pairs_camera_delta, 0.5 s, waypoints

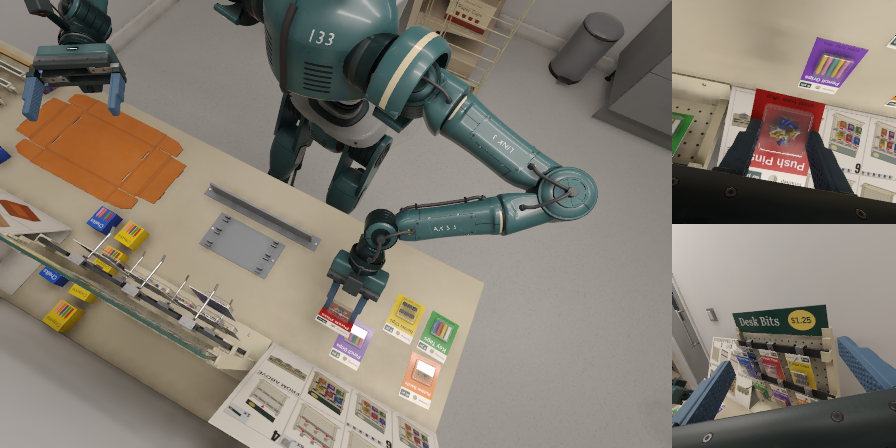R -420 -184 550, 17 90 -39, -98 12 -16, 110. L 12 180 729, -34 82 46, 89 45 -13, 49. Base. Camera 878, 9 -40 -91

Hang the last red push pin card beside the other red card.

R: position x=+0 y=+0 z=+0 | L: position x=-174 y=-70 z=-77 rotation rx=-28.3 ry=-15.0 rz=+3.8 grip=-4
